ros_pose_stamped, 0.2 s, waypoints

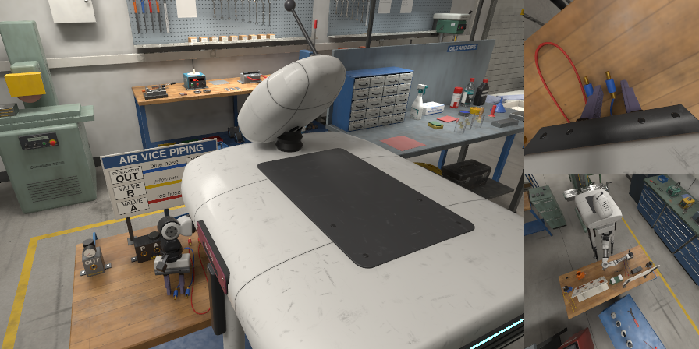R 512 225 16, -23 7 -97, 31 95 0, 33. Base. Camera -370 303 880, 81 -37 -46, -41 -91 0
pose: {position: {x: 0.5118, y: 0.2255, z: 0.0158}, orientation: {x: -0.154, y: -0.981, z: -0.017, w: 0.120}}
gripper: {position: 0.0328}
base: {forward: 0.0000, left: 0.0000, turn_left: 0.000}

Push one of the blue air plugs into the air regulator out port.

pose: {position: {x: 0.5117, y: 0.2257, z: 0.0119}, orientation: {x: -0.153, y: -0.981, z: -0.018, w: 0.120}}
base: {forward: 0.0002, left: 0.0001, turn_left: 0.000}
